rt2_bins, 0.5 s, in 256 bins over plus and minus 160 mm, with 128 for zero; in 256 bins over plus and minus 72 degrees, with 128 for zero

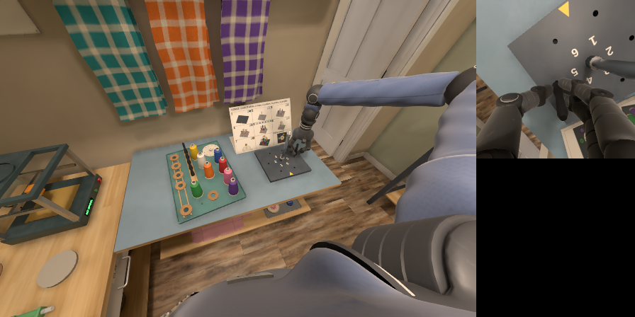R 687 -596 74, -1 0 -100, 59 80 0, 6, tips 0 -15 175, 15 14 177, -15 14 177. Base. Camera 132 -34 764, 65 -21 -73, -31 -95 0

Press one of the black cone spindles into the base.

0 126 127 105 128 128 128 255 128 128 128 128 128 128 128 128 128 128 128 128
